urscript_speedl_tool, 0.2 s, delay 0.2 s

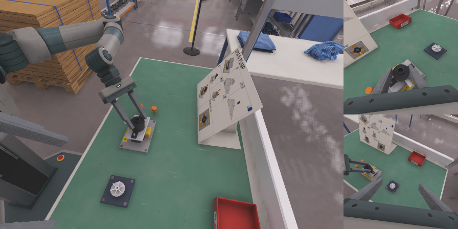R -175 272 90, 57 80 17, 28 0 -96, 128. L -98 495 390, 51 74 -44, -65 0 -76, 57. Base. Camera 590, 6 75 66, 100 -8 0

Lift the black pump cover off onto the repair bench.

speedl(in_tool([0.000, 0.000, 0.000, 0.00, 0.00, 0.00]), a=5) # right
rq_move(0) # right
speedl(in_tool([0.052, -0.019, -0.072, 0.06, -0.02, -0.06]), a=5) # left
rq_move(161) # left
set_base([0.000, 0.000, 0.00])
